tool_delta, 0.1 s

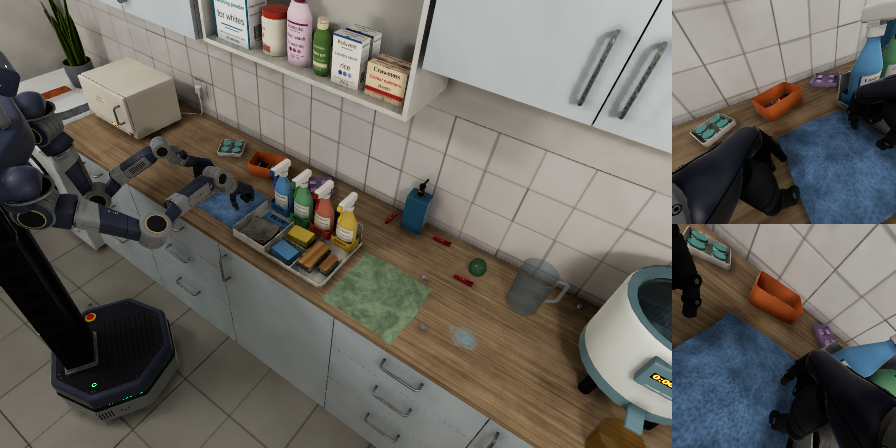R -301 1150 1273, 0 100 0, 62 0 78, 24, tips 14 20 124, 16 74 126, 6 44 74, -10 41 66, -22 39 60. L -445 1129 1370, 34 91 -24, -65 5 -76, 23, tips 15 -20 124, 15 -73 125, 7 -44 74, -10 -40 66, -21 -39 59. Base. Camera 1197, 5 70 72, 100 -7 0

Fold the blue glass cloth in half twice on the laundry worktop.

R501500500500500500499t500500500i499500499m500500500r500500500l500500500 L514487525499505495499t500500500i500500500m500500499r500500500l500500500 B500500500
